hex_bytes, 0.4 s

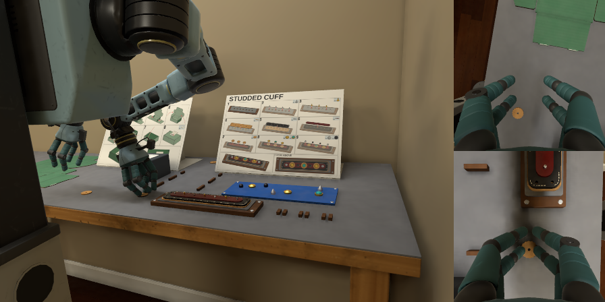R -252 271 845, 31 94 -14, -39 0 -92, 6, tips 19 -10 131, 19 12 131, -19 14 131, -19 -15 131. L -529 201 954, -34 94 8, 24 0 97, 43, tips 19 30 131, 19 -30 131, -19 -30 131, -19 30 131. Base. Camera 293, -1 20 98, 100 6 0

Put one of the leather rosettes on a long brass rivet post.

800800800800800800FEF80083C7ED8007A77E28007E07E580082B7E78008008008008008009BC800800800800800800800800800800800800800800800
